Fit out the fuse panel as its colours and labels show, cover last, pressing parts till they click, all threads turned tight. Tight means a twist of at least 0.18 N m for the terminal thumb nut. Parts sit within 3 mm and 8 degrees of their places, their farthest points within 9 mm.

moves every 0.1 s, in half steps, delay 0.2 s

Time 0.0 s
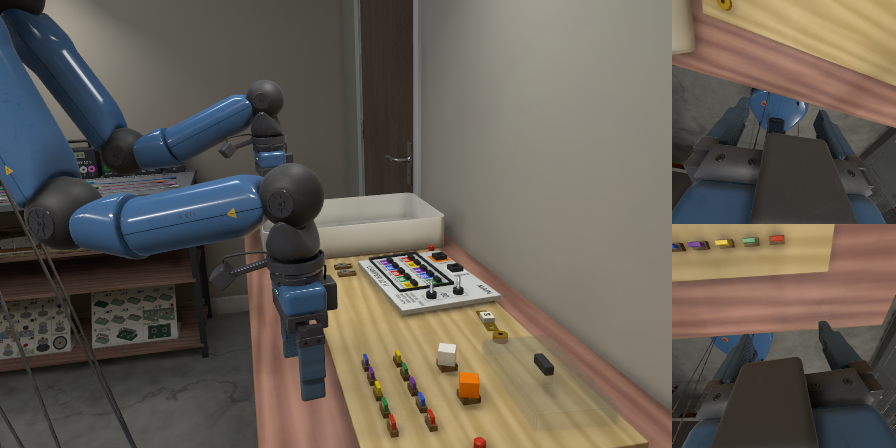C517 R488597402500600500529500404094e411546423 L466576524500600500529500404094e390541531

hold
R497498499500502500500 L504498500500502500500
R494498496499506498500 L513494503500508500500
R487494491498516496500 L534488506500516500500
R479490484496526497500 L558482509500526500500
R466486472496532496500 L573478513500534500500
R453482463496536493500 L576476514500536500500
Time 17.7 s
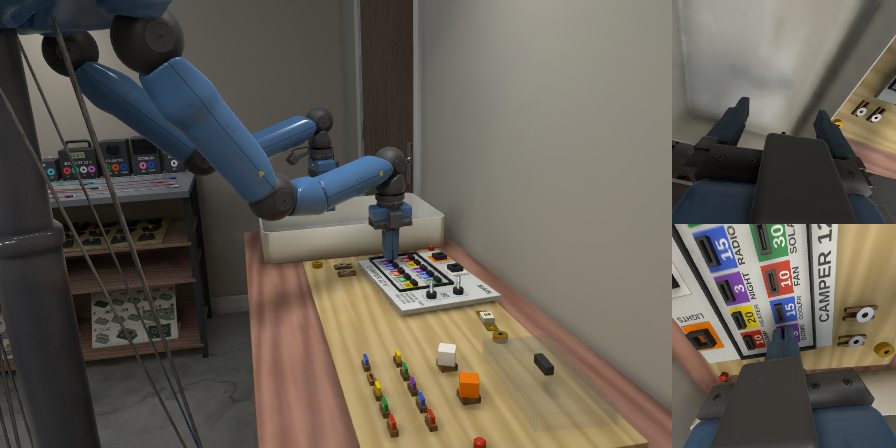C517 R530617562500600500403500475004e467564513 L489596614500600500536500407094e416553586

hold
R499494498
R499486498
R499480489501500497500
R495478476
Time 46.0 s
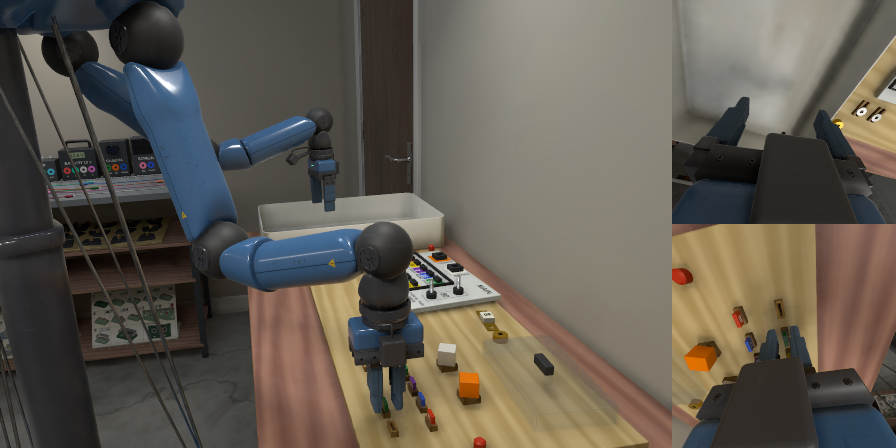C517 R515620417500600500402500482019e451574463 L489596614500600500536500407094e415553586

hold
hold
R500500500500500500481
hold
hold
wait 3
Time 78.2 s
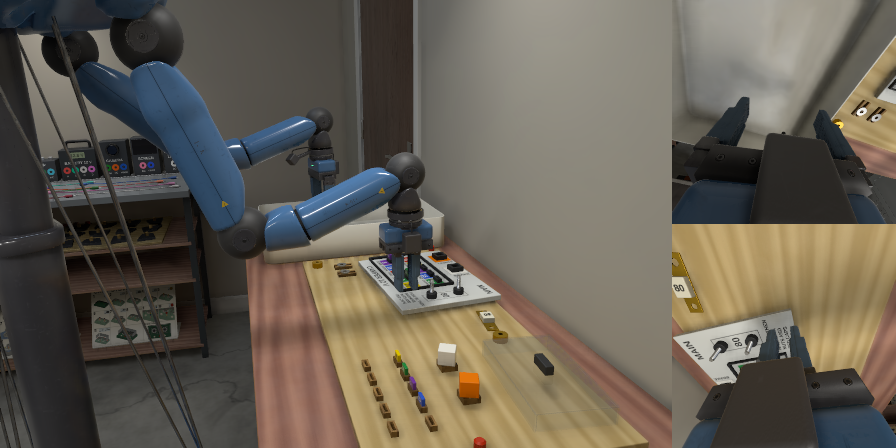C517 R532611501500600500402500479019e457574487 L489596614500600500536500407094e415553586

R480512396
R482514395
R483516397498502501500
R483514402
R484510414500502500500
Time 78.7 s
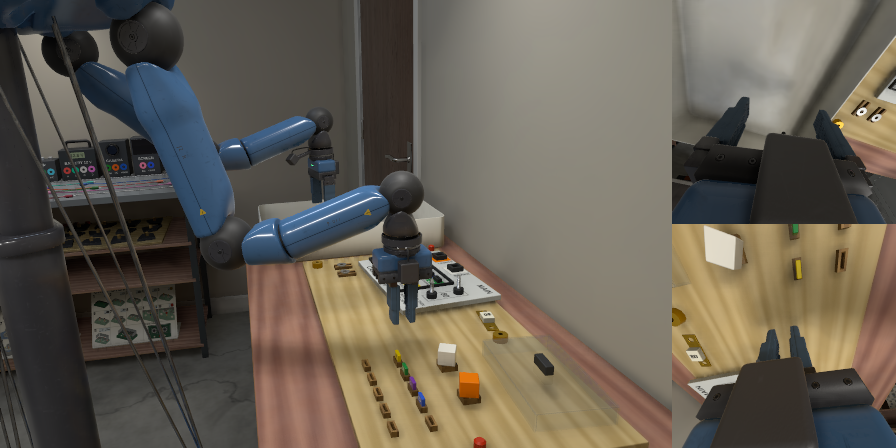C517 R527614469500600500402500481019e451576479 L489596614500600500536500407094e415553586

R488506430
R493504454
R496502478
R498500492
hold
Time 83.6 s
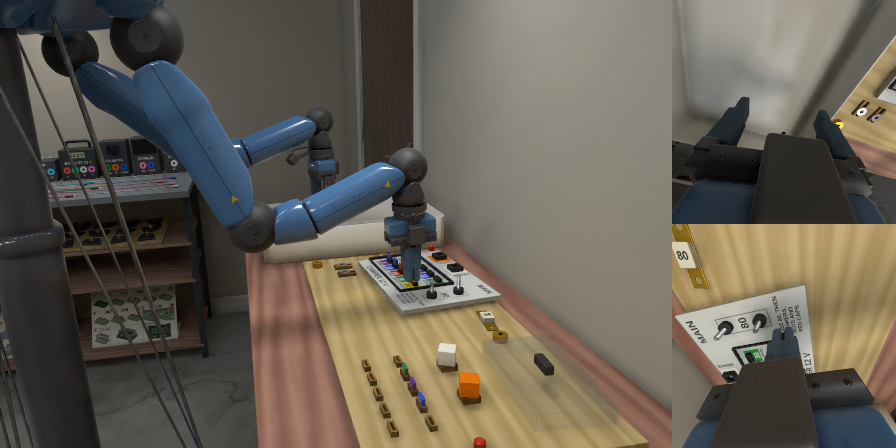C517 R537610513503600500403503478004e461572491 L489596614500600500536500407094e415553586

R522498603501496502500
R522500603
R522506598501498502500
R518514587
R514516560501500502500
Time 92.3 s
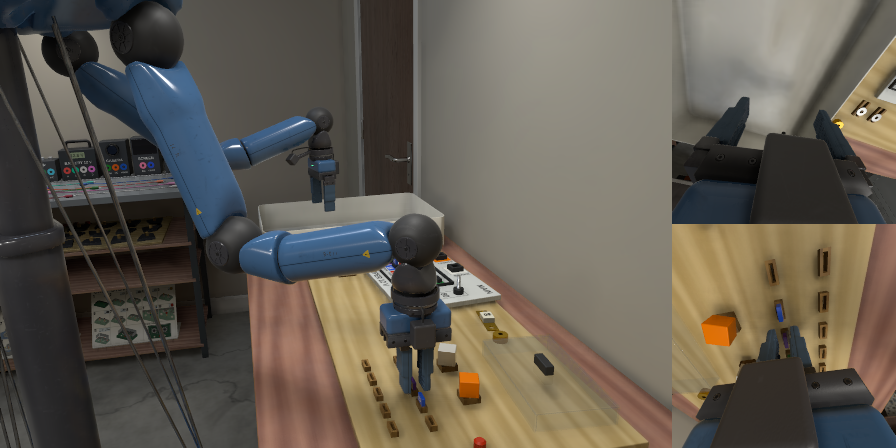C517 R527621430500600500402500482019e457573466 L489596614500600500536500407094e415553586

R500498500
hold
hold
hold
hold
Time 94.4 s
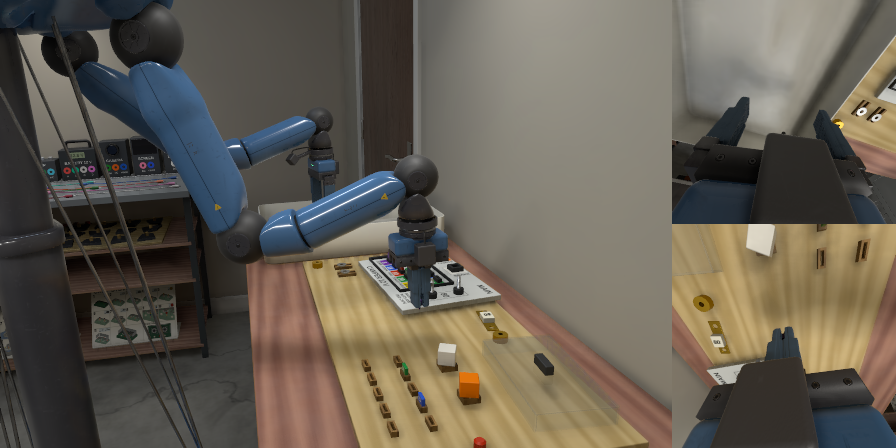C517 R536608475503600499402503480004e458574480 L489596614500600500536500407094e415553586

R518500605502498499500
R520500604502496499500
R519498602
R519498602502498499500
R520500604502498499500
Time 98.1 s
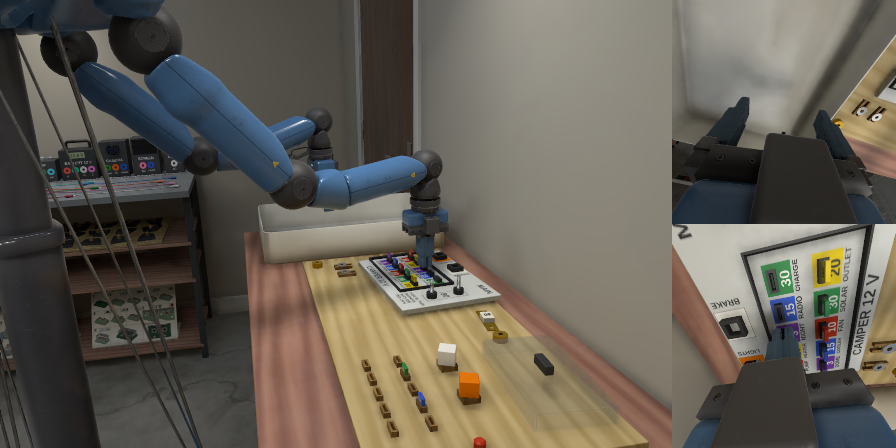C517 R549617547500600500403500474004e479558509 L488596614500600500536500407094e415553586

hold
R500498500500500500515
hold
hold
hold
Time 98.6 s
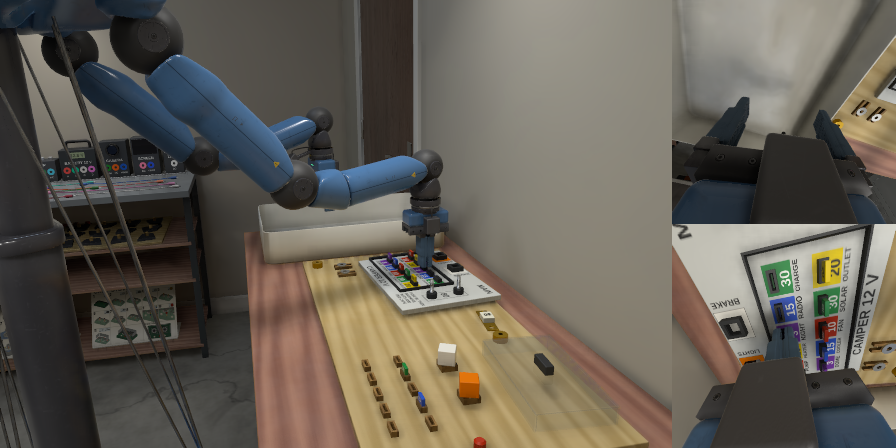C517 R549617547499600500403499474004e479558509 L489596614500600500536500407094e416553586

R499498498
R498490496501500497500
R498482492
R497468470501500497500
R490460444
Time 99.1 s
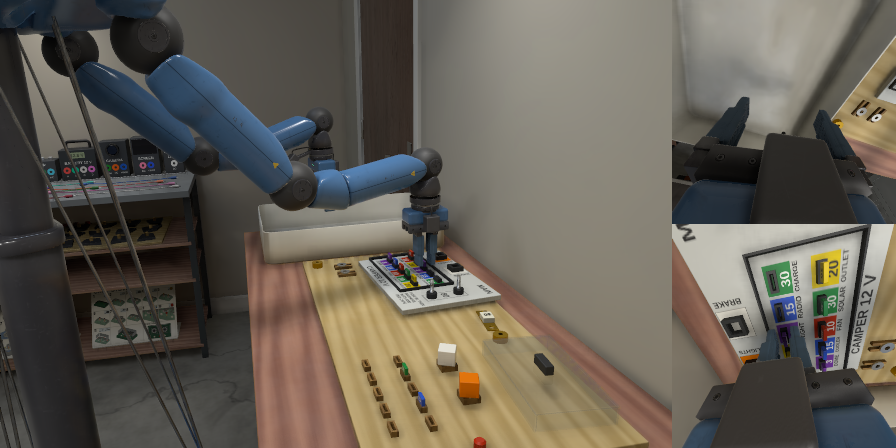C517 R549615546500600500403500474019e478558509 L489596614500600500536500407094e415553586

R486470418
R483484399502502499500
R482494391501502497500
R482498391499502498500
R483500393
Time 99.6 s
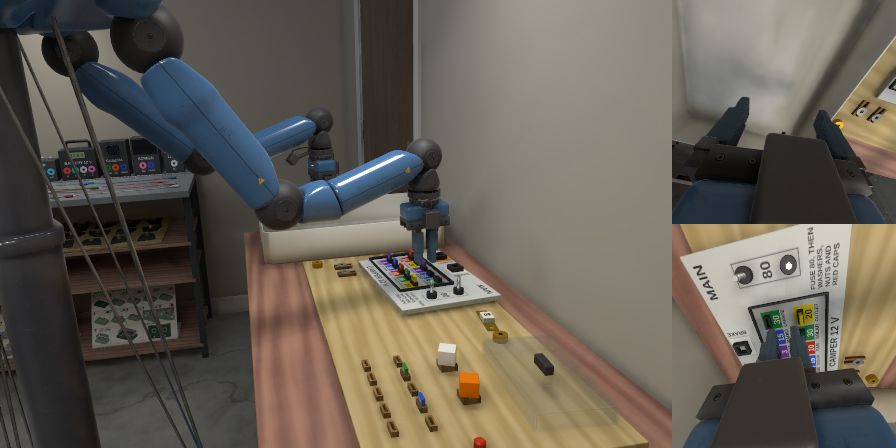C517 R546608526502600501403503475019e472565500 L489596614500600500536500407094e415553586

R483500393498502501500
R483502393498504501500
R483500393
R483500393498502501500
R483500393
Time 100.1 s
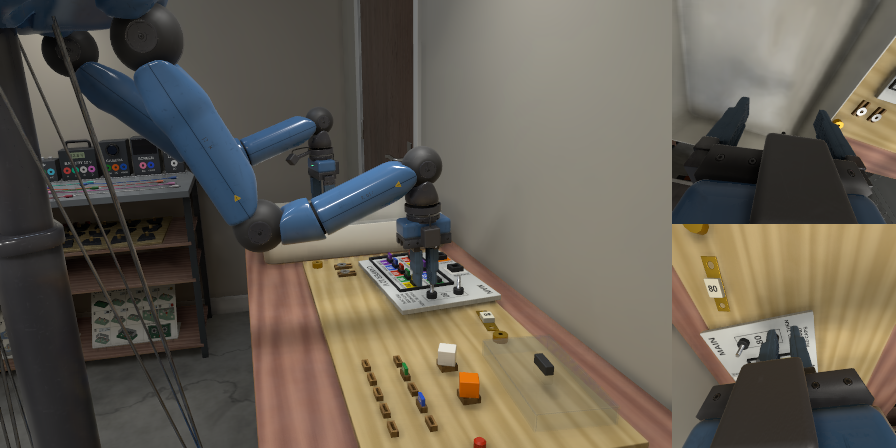C517 R541608497503600501403503477019e464571487 L489596614500600500536500407094e415553586

R483500393497502499500
R483500393497504499500
R483500393498504501500
R483498393
R484498392498502501500
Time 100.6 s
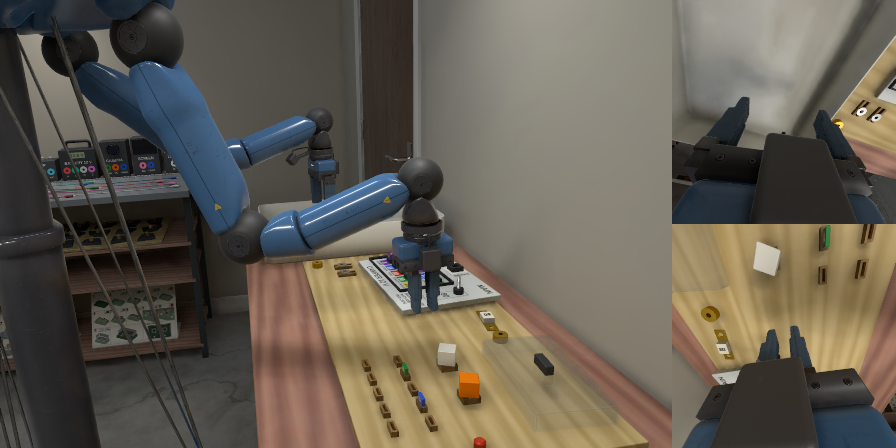C517 R536608467503600500402503480019e459574478 L489596614500600500536500407094e415553586

R483500393
R483506393499502503500
R484512394499504503500
R485526398
R485540407499500503500
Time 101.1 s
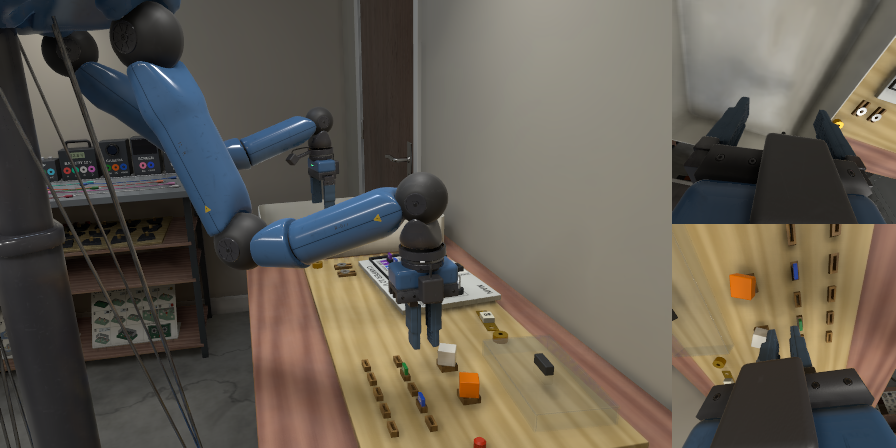C517 R532609437502600500402502482019e460572468 L489596614500600500536500407094e415553586

R490534434499500503500
R493522463
R497510486
hold
R501500502
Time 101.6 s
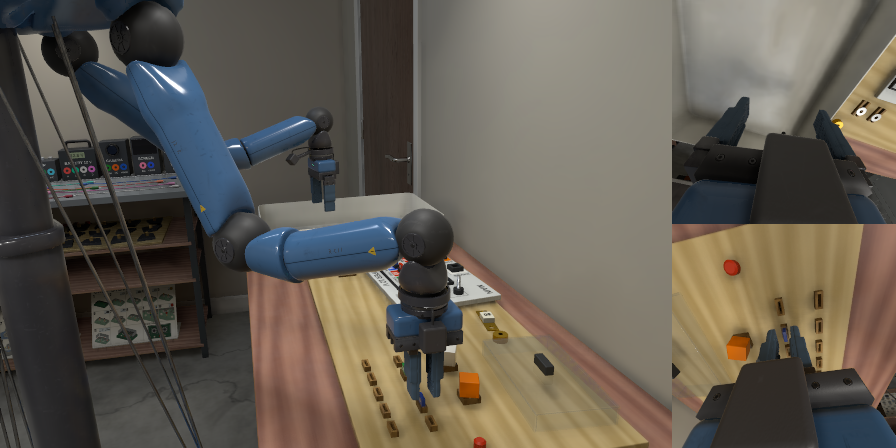C517 R529617418500600500402500482019e461570460 L489596613500600500536500407094e415553586

hold
hold
hold
hold
hold
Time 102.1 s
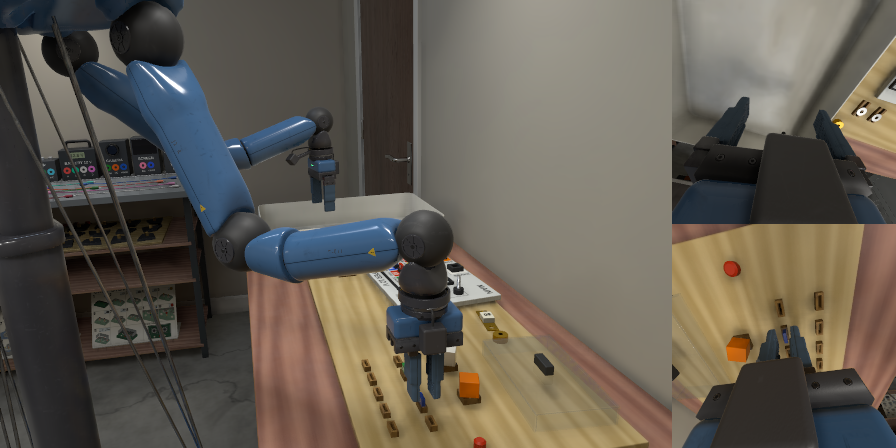C517 R529617419500600500402500482019e461570460 L489596614500600500536500407094e415553586

R499502503
R499506503500502500500
R499514503
R499518503
R501514502
R500508500
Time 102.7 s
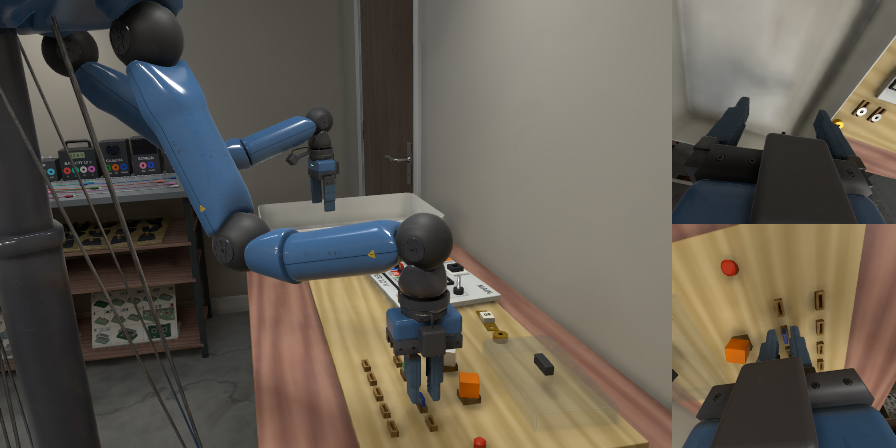C517 R529618419500600500401500483019e461570460 L489596614500600500536500407094e415553586

R500504500
hold
hold
R500498500500500500481
hold
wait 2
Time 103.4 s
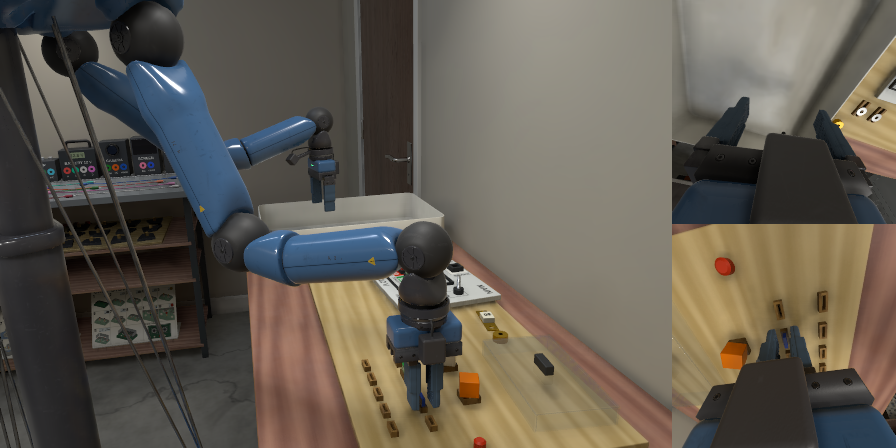C517 R529621419500600500401500483019e461570461 L489596614500600500536500407094e415553586

hold
R500500500
hold
hold
R500492500
R499482503498500496500
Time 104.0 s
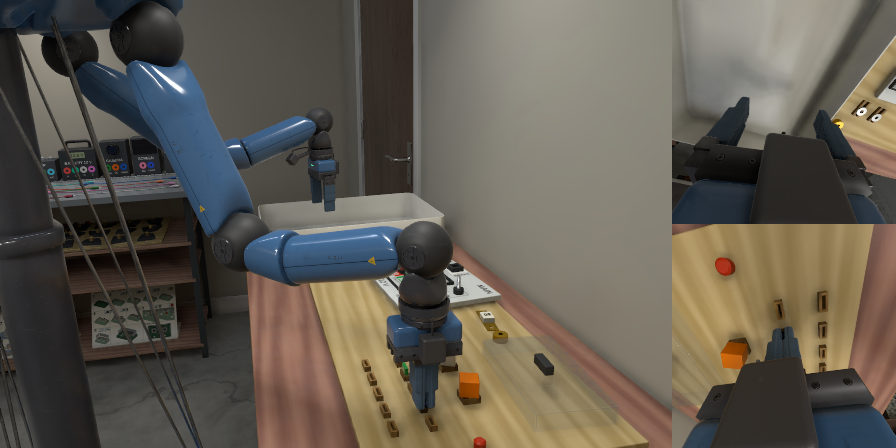C517 R529621419500600500401500483004e461570460 L489596614500600500536500407094e415553586

R501460511
R503444525498500496500
R510442553498500496500
R516450581500500496500
R518468596501498497500
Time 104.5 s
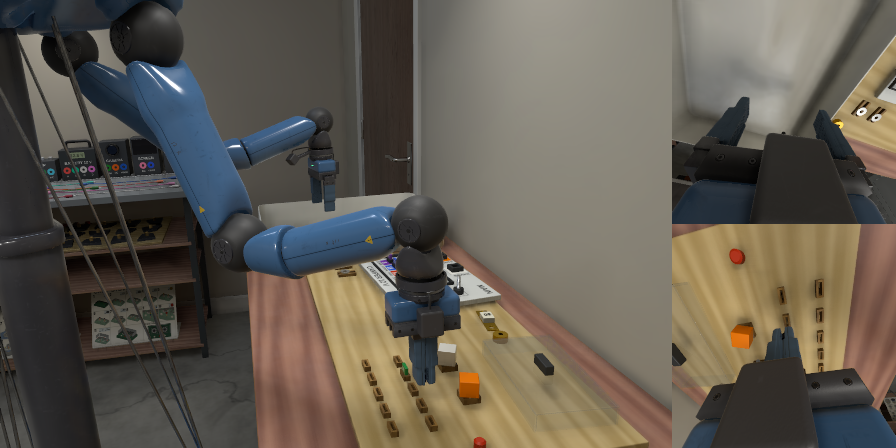C517 R530611423503600498401503483004e460571462 L489596613500600500536500407094e415553586

R519486602501498497500
R520496604502498499500
R520498604502496499500
R520500604
R518500605502498499500
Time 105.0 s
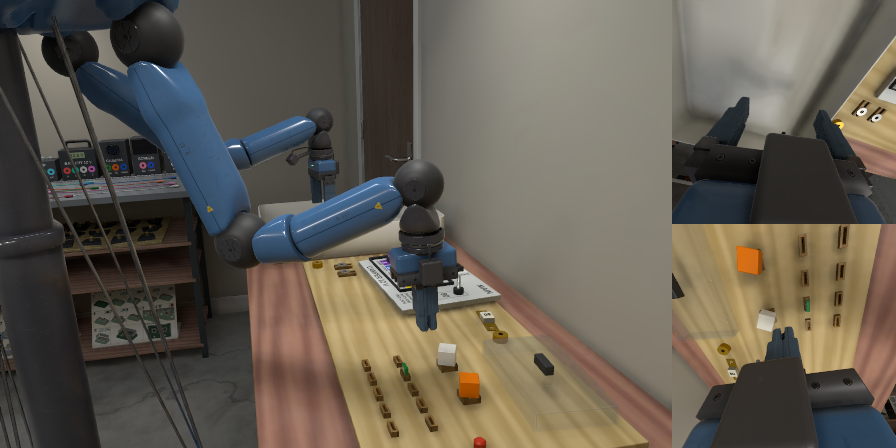C517 R535605451505600498402505482004e459573471 L489596614500600500536500407094e415553586

R518500605504496500500
R520500604
R520500604502498499500
R520498604502496499500
R519498602
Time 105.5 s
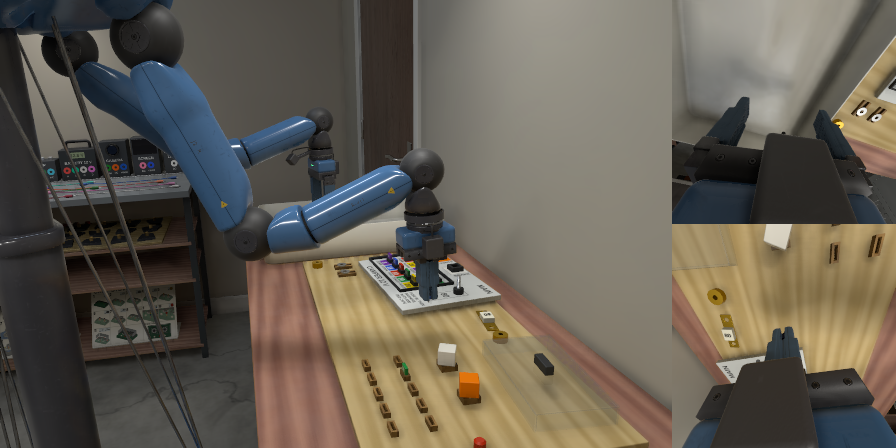C517 R540605480506600499402505479004e461573480 L489596614500600500536500407094e415553586

R519500602503498501500
R520500604503496501500
R520500604
R520502604501498502500
R519508602502498504500
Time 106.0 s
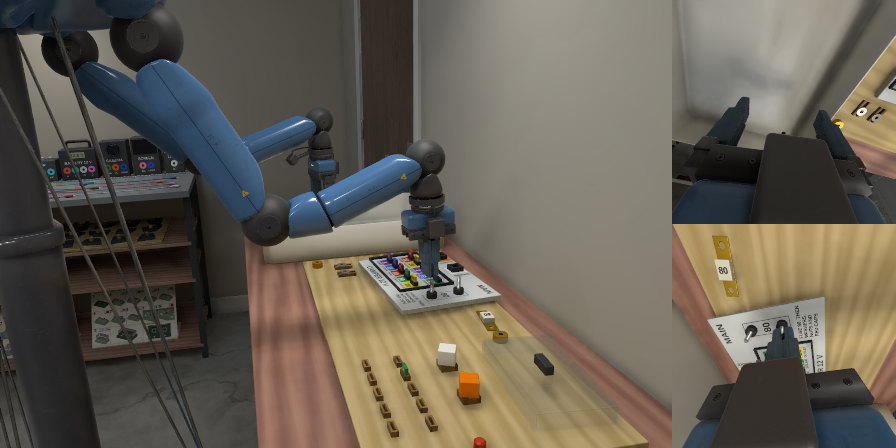C517 R546605508505600501403505476004e467570490 L489596614500600500536500407094e415553586

R519524598502498504500
R517538588500498504500
R511534564
R506522535499500503500
R503510514
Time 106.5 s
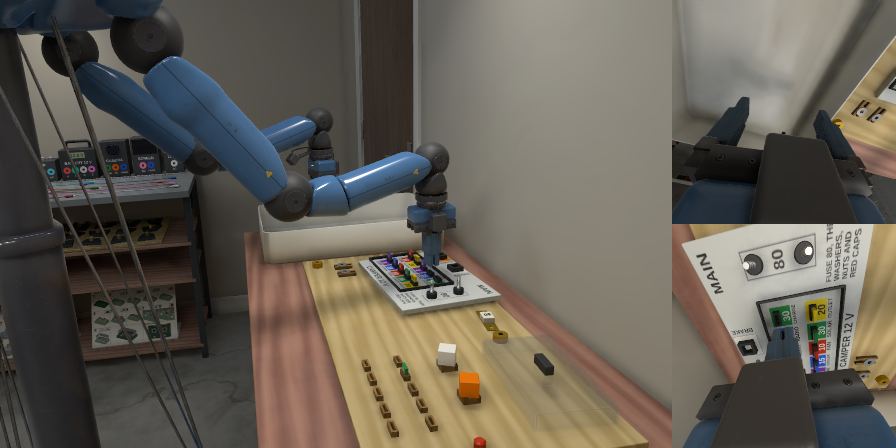C517 R550611533501600500403501475004e476562502 L489596614500600500536500407094e415553586

R501502502
hold
hold
hold
hold
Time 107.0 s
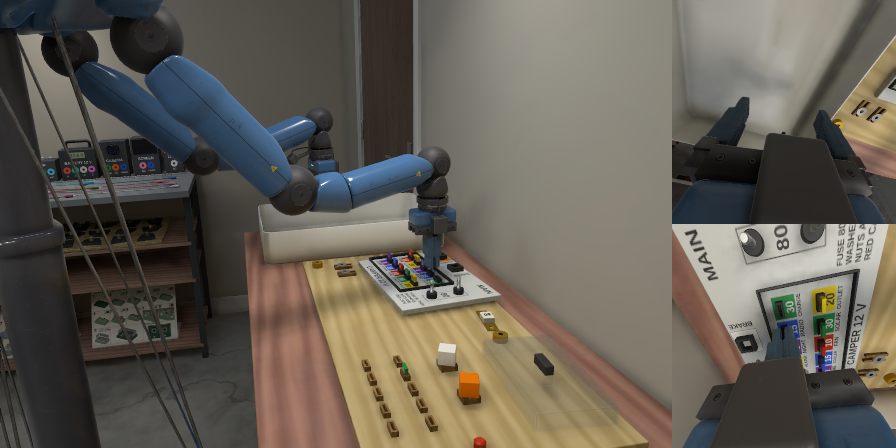C517 R551614538500600500403500475004e479559505 L489596614500600500536500407094e415553586

hold
R500502500
R498504501
R498506501
R499508498
R499510498
R499514498
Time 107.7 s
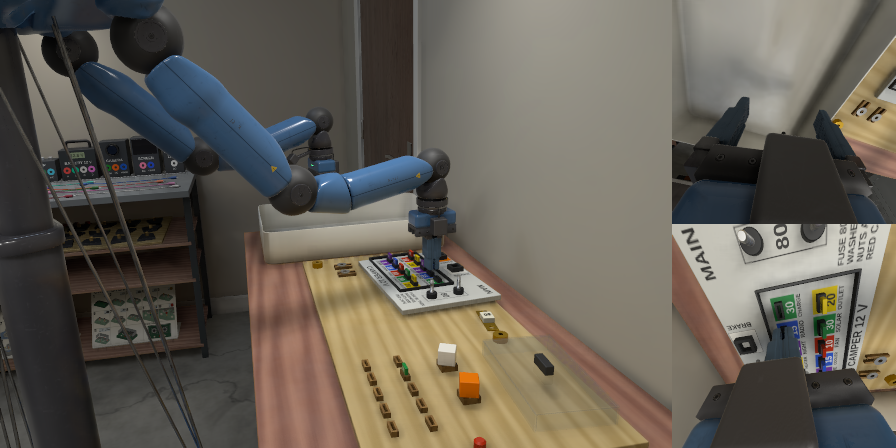C517 R551615538500600500403500474004e478559505 L489596614500600500536500407094e415553586

R500518500
R500522500
R500526500
R499532498
R499532498
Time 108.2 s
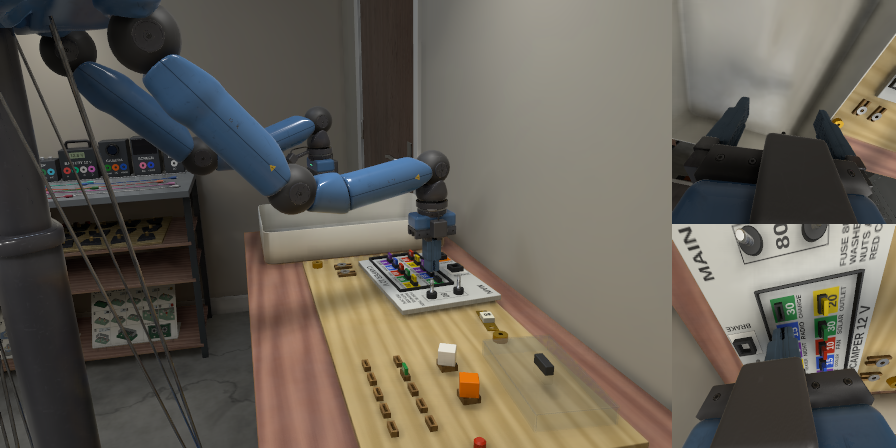C517 R551616538501600500403501474004e479559505 L488596613500600500536500407094e415553586

R499528498
hold
hold
R499518498
R499508498
R500502500
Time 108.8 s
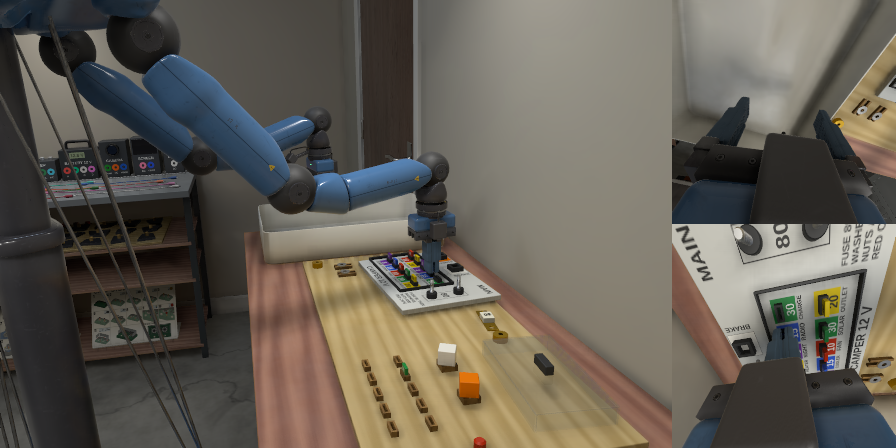C517 R551617538501600500403501474004e479559505 L488596613500600500536500407094e415553586

R500498500
hold
hold
R500496500500500500515
hold
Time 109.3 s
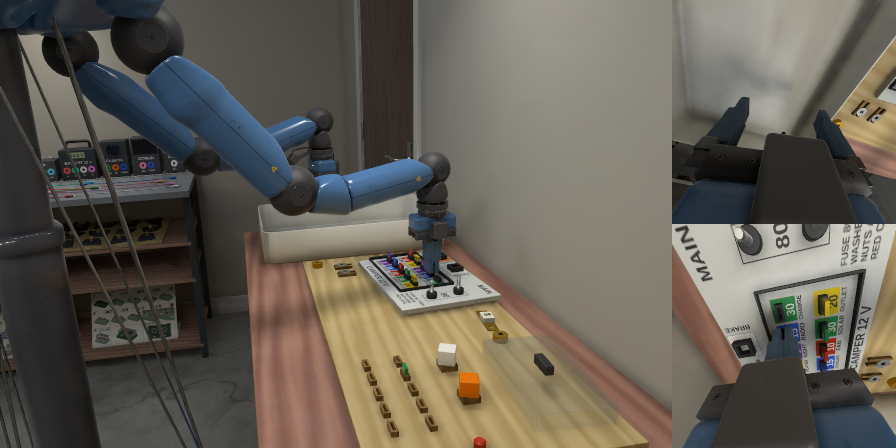C517 R551617538500600500403500474004e478560505 L489596614500600500536500407094e416553586

hold
hold
hold
hold
R499496498
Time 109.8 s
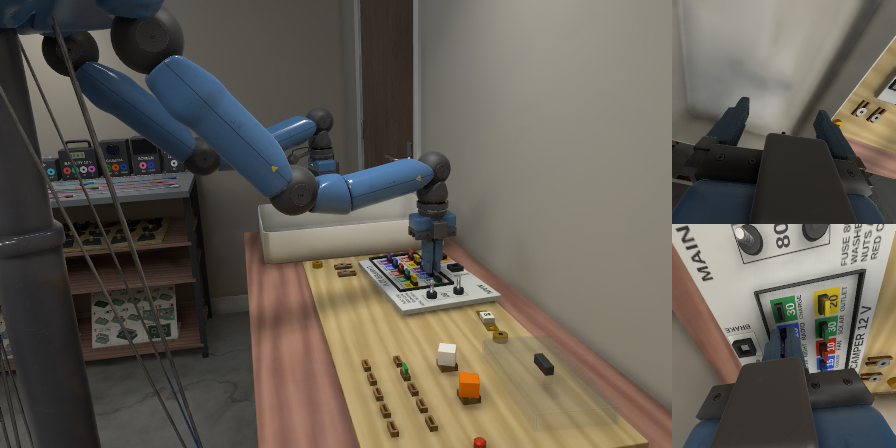C517 R552616538500600500403500474017e479559505 L489596614500600500536500407094e415553586

R498490496502500499500
R494476483501500497500
R488462461501500497500
R482462436501502497500
R477476413
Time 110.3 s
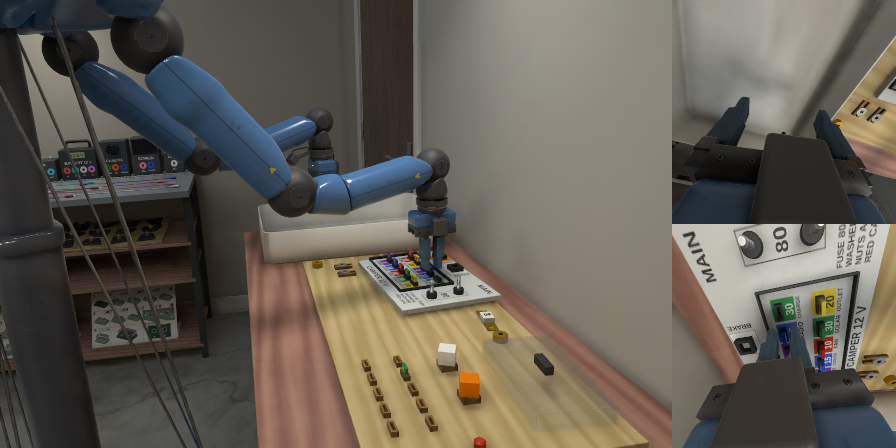C517 R551614536501600500403501474019e477561504 L489596614500600500536500407094e415553586

R473490400
R474498397500502500500
R474500397
R472500398498504501500
R471500396497504499500
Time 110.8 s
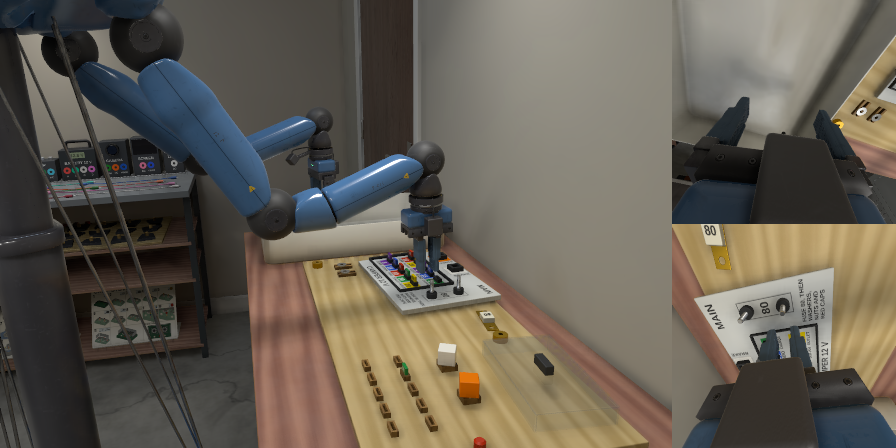C517 R545608513503600501403503476019e468569493 L489596614500600500536500407094e415553586

R471502396497504499500
R472504398
R474506397498502501500
R472512398498504501500
R472518398498504501500
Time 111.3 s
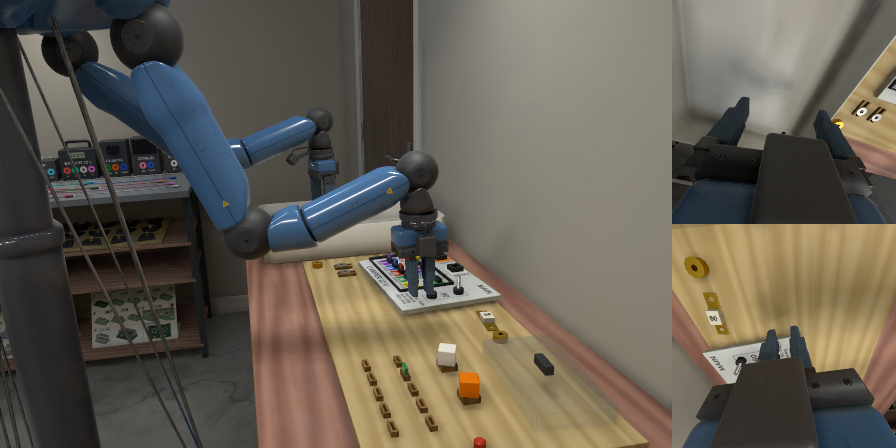C517 R537608485503600500402503479019e459574482 L489596614500600500536500407094e415553586

R472524398
R474526397499502503500
R474524401499504503500
R475518408499502503500
R480514427
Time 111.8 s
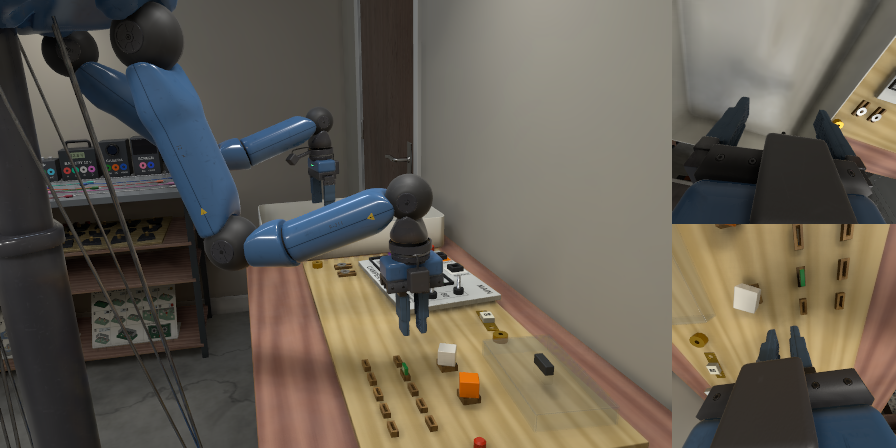C517 R530613456502600500402502481019e453575475 L489596614500600500536500407094e415553586

R489508454499502503500
R494502479
R498500492
hold
hold
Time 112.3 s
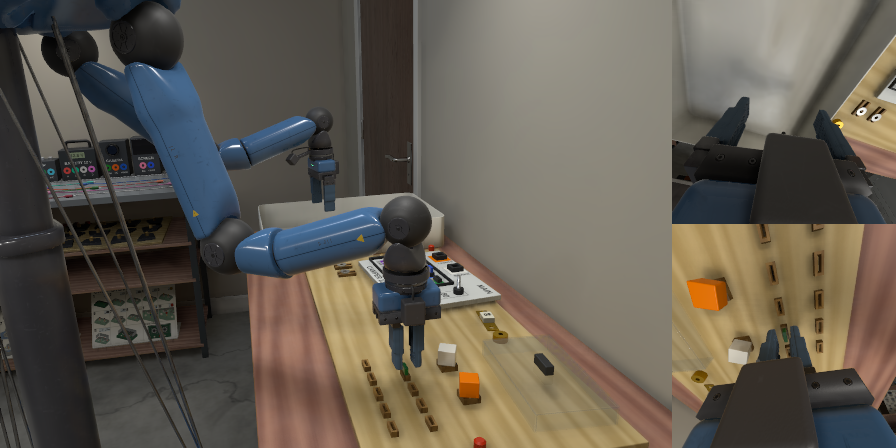C517 R525617440500600500401500483019e453575470 L489596613500600500536500407094e415553586

hold
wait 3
R499502503
R499506503
R499512503
R499516503
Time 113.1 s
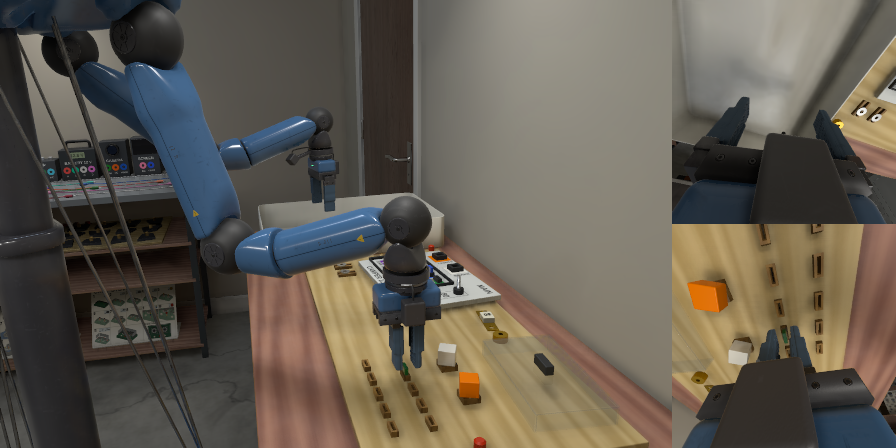C517 R525617439500600500401500483019e453575470 L489596614500600500536500407094e415553586

R501516502
R501510502
R500504500
hold
hold
